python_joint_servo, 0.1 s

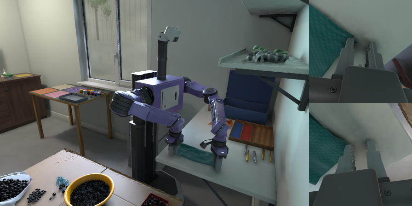R joints 122 58 40 140 -69 -74 113, 307 -190 20, -9 4 -100, -32 -95 -1, 22. L joints 91 -15 69 47 -53 -83 128, 552 -133 19, 8 -6 -99, 69 -71 10, 22. Torso joints 691. Base. Camera 842 -967 651, -62 71 -33, 75 67 2
right.servo_j([2.136, 1.012, 0.704, 2.449, -1.203, -1.289, 1.967])
right.gripper.move(0.022)
left.servo_j([1.593, -0.253, 1.211, 0.822, -0.926, -1.450, 2.237])
left.gripper.move(0.022)
torso.move(0.691)
base.move(0.000, 0.000, 0.000)

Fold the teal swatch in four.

right.servo_j([2.200, 1.053, 0.685, 2.474, -1.149, -1.352, 1.957])
right.gripper.move(0.024)
left.servo_j([1.624, -0.237, 1.216, 0.855, -0.944, -1.402, 2.233])
left.gripper.move(0.024)
